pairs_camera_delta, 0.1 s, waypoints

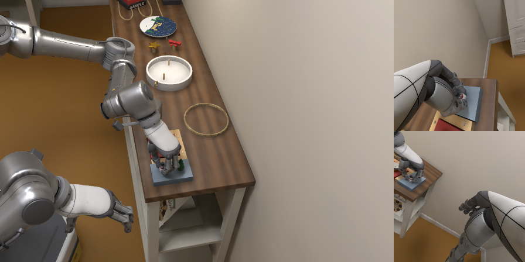R -217 199 874, -8 67 73, 98 -8 19, 104, tips 9 -10 133, 25 112 135, 7 113 135, -11 113 131. L -103 107 1187, -9 68 73, -80 -48 35, 9, tips 16 -37 134, 26 -63 135, 7 -62 135, -11 -45 61. Camera 995, 8 -68 -73

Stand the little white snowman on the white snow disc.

R: position x=+0 y=+0 z=+0 rotation rx=-0.1 ry=+0.2 rz=+0.2 | L: position x=+2 y=-21 z=-11 grip=-9 thumb thumb_x=+1 thumb_y=-10 thumb_z=-3 index index_x=-1 index_y=+6 index_z=-2 middle middle_x=+0 middle_y=+4 middle_z=-2 ring ring_x=+0 ring_y=+0 ring_z=+0
